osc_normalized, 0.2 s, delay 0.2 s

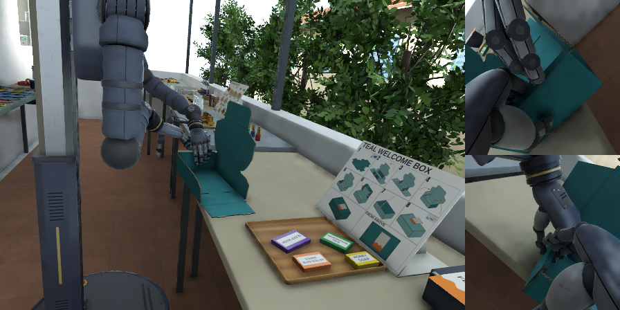R 263 107 888, 19 23 -96, 95 22 24, 96, tips 16 -12 123, 21 106 124, 4 106 125, -12 107 122, -28 103 103. L 368 118 835, 12 -16 -98, 10 98 -15, 3, tips 16 -46 121, 21 -65 125, 4 -64 125, -12 -62 121, -27 -63 109. Base. Camera 35 -1048 1234, 37 89 -28, 93 -35 11

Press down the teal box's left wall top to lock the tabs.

[-0.007, -0.030, -0.019, 0.000, 0.000, 0.000, -1.00, 0.000, 0.000, 0.000, 0.000, 0.000, 0.000, 0.000, 0.000, 0.000, 0.000, 0.000, 0.000, 0.000, 0.000, 0.000, 0.000, 0.000, 0.000, 0.000, 0.000, 0.000, 0.99, 0.007, 0.000, -0.001, 0.000, 0.000, 0.000, 0.000, 0.000, 0.000, 0.000, 0.000, 0.000, 0.000, 0.000, 0.000, 0.000, 0.000, 0.000]
